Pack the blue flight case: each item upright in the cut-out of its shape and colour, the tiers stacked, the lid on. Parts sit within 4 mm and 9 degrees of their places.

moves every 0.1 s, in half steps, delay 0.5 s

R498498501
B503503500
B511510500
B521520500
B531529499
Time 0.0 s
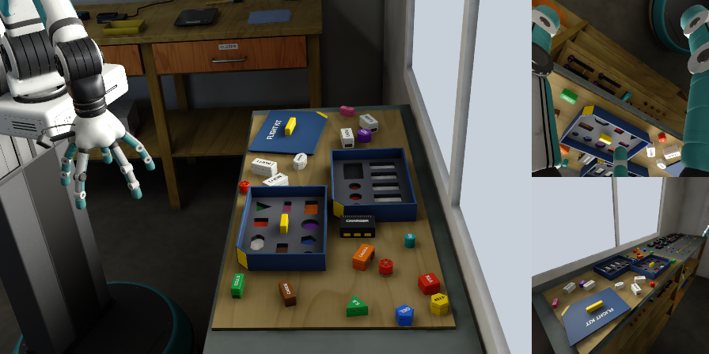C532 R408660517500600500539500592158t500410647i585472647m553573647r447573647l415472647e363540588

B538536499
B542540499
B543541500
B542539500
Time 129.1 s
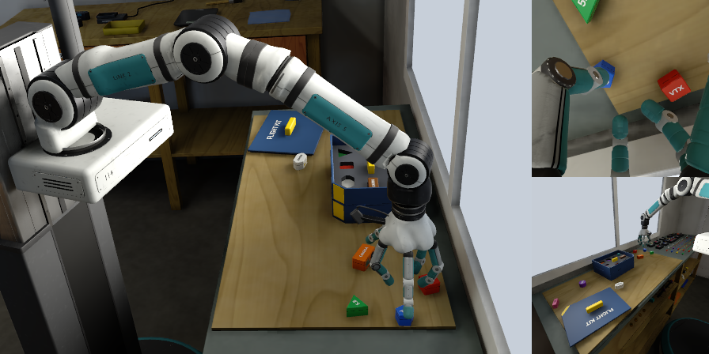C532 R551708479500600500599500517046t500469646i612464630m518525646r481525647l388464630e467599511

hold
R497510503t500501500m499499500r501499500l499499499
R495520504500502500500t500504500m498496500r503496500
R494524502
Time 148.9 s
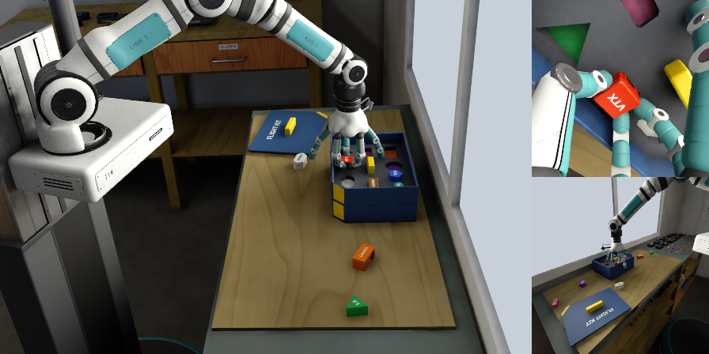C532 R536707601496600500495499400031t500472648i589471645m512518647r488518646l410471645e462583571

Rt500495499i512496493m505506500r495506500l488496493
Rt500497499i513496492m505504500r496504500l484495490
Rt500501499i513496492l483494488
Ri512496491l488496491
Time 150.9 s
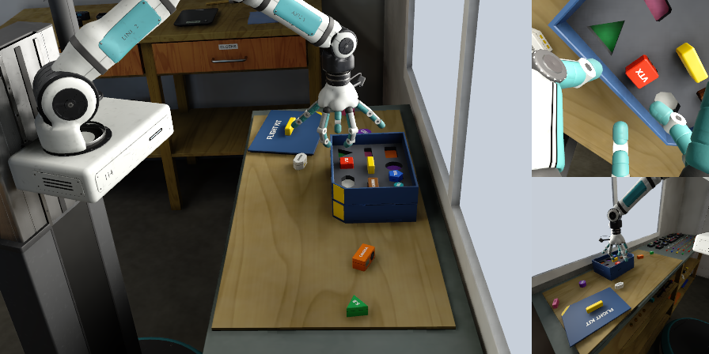C532 R528691611498600500486499401066t500459646i612463630m524533647r476533647l388464630e452571574

R457548548502512499500
R478564522
R491570505500502500500
R497570499
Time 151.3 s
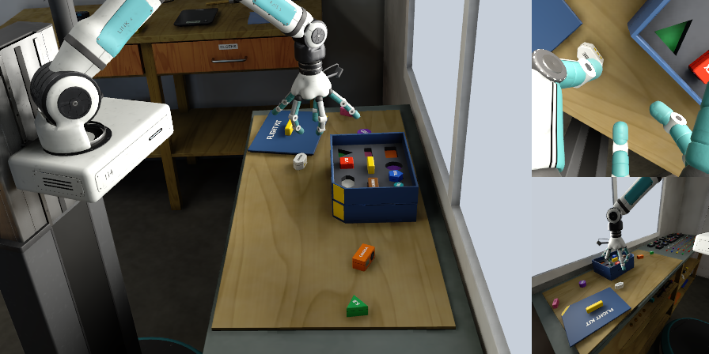C532 R513691629500600499470499404066t500459646i612463630m524533647r476533647l389464631e445568582

R499560498
R497546499
R497530499
hold
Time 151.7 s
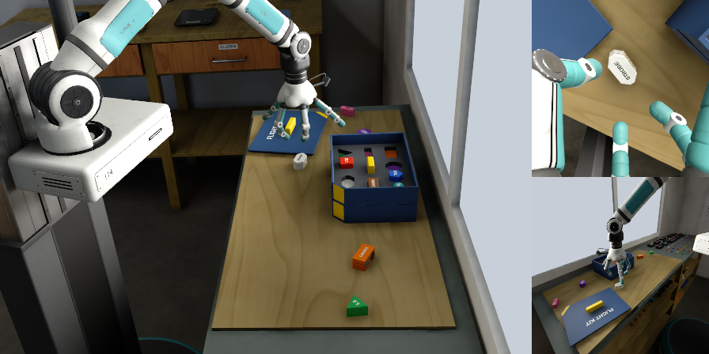C532 R507705636500600500465499406066t500459646i612463630m524533647r476534647l389464631e446574588

hold
hold
hold
R497508497t500503500m497497500r502497500
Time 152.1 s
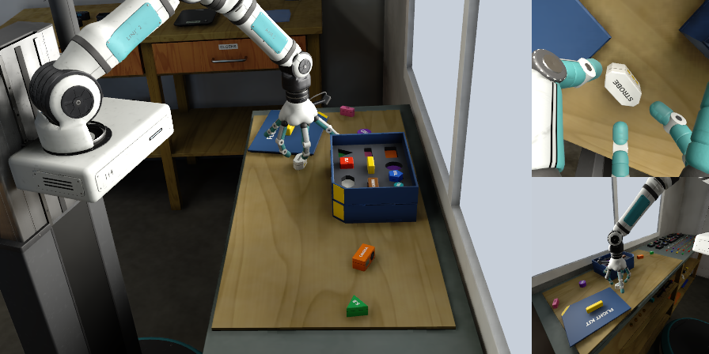C532 R507716636500600500465499406066t500459646i612463630m524533647r476534647l389464631e449581591

R496520493t500505500m497495500r503496500
R496522495m497495500r503496500
R497518497t500504500m497495500r503496500
R497510499t500504500m496495500r503496500
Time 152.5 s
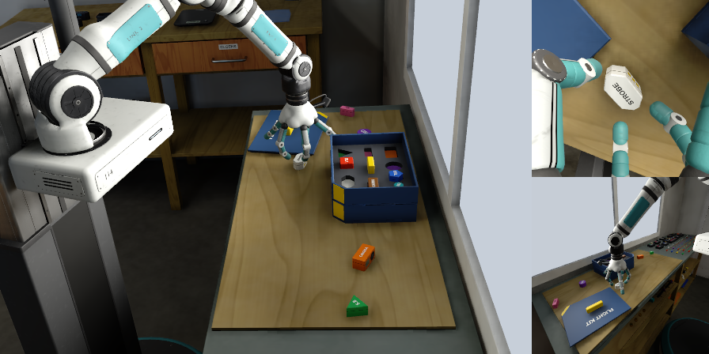C532 R507716636500600500465500406066t500459646i612463630m524533647r476534647l389464631e449581591

Rt500504500r503496500
Rt500504500m496495500r503496500
Rt500504500m496495500r503496500
Rt500499500m499499499r503496500
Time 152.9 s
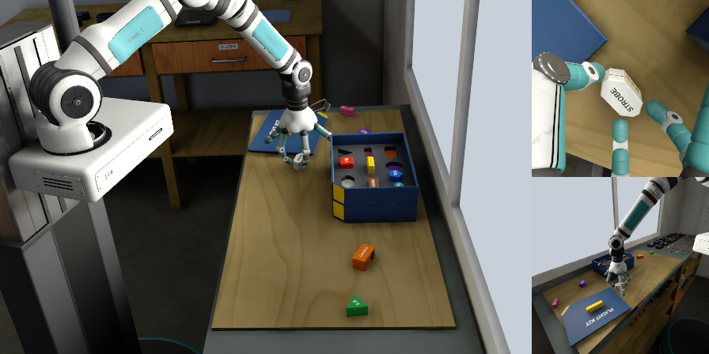C532 R507720635500600500465500406056t500464646i612463630m521528647r479529647l389464631e451584591

Rt500503499m497496498r502497499
R497498499502500499500t500509496i496501503m495493496r505494497l501500501
Rt500515494i494502505m492489495r507491495l504501504
Rt500516493i494502505m492489494l507502506
R499494498t500515494i494502505r507490495l507502506
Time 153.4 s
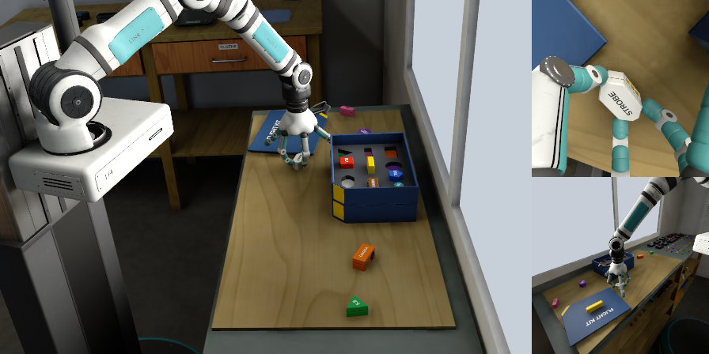C532 R507721635500600500465500406047t500467647i612463630m518524648r481525647l389464631e451584591

R499480498i494502505m492489494l507502505
R497460499i494502504l505502504
R497436499i494502504l504501503
R497418499i494502504l504502503
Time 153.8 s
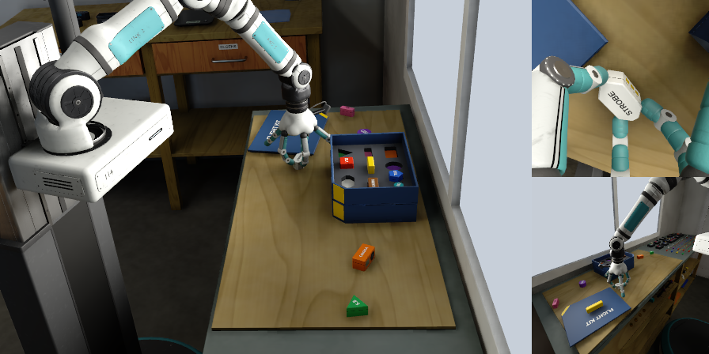C532 R507721635500600501465501406045t500468646i608465633m517523647r482524647l391464633e451584591

R499402496i494502504l502501501
R503398489498498501500i493502504r508490495
R517412463498494501500i493503504m492489495l501500500
R531432435501490502500l504501502
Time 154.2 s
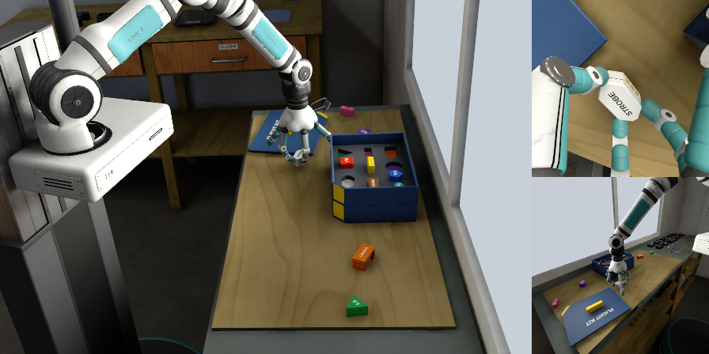C532 R507715635500600501465501406045t500468646i601467638m517523647r482524647l398467639e449579589

R542458417501488504500
R548476408501486504500i497501501l505502503
R551490405499484504500
R551496405499484504500l504501502
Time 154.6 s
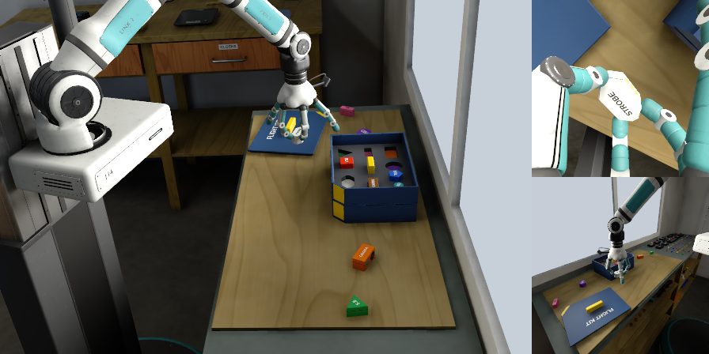C532 R508695633500600500466500406044t500468646i594469643m517523647r482524647l401468640e443567583

R549500406501484504500
R549500406501486502500
R547506406499486503500l502501501
R542518412499486503500
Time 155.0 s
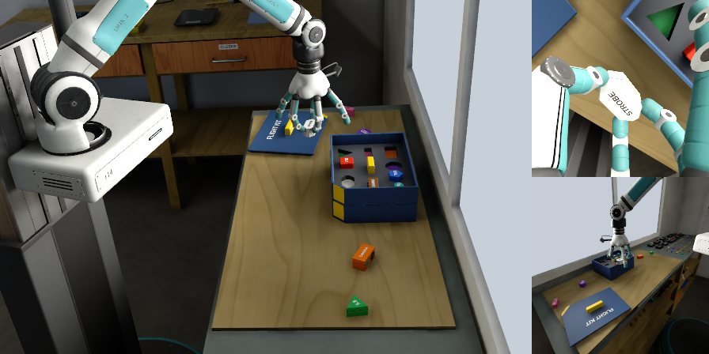C532 R517687615498600501476501403045t500468646i590471645m517524647r482524647l406469643e447564573

R534542436501490502500
R519558462500494500500
R507554483
R500538494
